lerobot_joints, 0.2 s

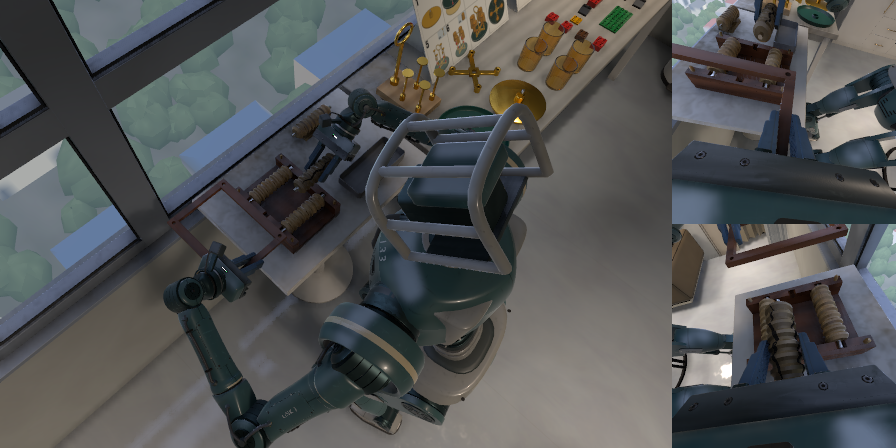R joints 18 42 -13 114 -93 81 -45, 418 -158 878, 13 75 -65, 98 -18 0, 41. L joints 23 37 -17 108 98 -91 119, 391 131 888, -14 -82 -56, -98 18 -1, 16. Torso joints 338. Base. Camera 10 431 1977, 23 -40 -89, -83 -56 4
{"right_j1.pos": 17.7, "right_j2.pos": 41.8, "right_j3.pos": -13.3, "right_j4.pos": 114.3, "right_j5.pos": -93.2, "right_j6.pos": 81.2, "right_j7.pos": -45.4, "right_grip.pos": 37, "left_j1.pos": 23.0, "left_j2.pos": 37.1, "left_j3.pos": -16.9, "left_j4.pos": 107.6, "left_j5.pos": 98.0, "left_j6.pos": -91.4, "left_j7.pos": 119.2, "left_grip.pos": 14, "t1.pos": 337.7, "forward.pos": 0.0, "left.pos": 0.0, "turn_left.pos": 0.0}

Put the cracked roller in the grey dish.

{"right_j1.pos": 7.7, "right_j2.pos": 48.1, "right_j3.pos": -3.9, "right_j4.pos": 116.5, "right_j5.pos": -86.4, "right_j6.pos": 81.4, "right_j7.pos": -51.6, "right_grip.pos": 28, "left_j1.pos": 23.0, "left_j2.pos": 37.1, "left_j3.pos": -16.7, "left_j4.pos": 107.7, "left_j5.pos": 98.0, "left_j6.pos": -91.5, "left_j7.pos": 119.2, "left_grip.pos": 0, "t1.pos": 337.1, "forward.pos": 0.1, "left.pos": 0.1, "turn_left.pos": 0.0}
